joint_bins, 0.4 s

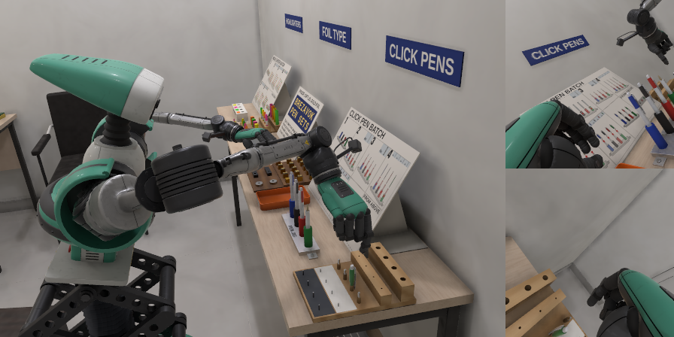R joints 145 44 -127 97 80 -96 112, 583 -315 939, 0 -5 -100, 35 -94 4, 29, tips 15 16 124, 15 77 125, 6 44 74, -10 40 66, -21 39 60. L joints 101 96 -93 130 152 -13 -63, 503 194 939, 44 -52 -74, -56 49 -67, 8, tips 15 -35 125, 21 -58 125, 4 -59 126, -12 -59 122, -28 -61 110. Torso joints 141. Base. Camera 300 -1034 1446, 11 91 -40, 98 -16 -8

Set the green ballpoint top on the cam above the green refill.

111 133 133 132 115 132 136 78 128 128 128 128 128 128 128 128 128 128 128 128 128 128 128 127 127 128 128 127 129 129 22 128 128 128 128 128 128 128 128 128 128 128 128 128 128 128 128 128 128 128
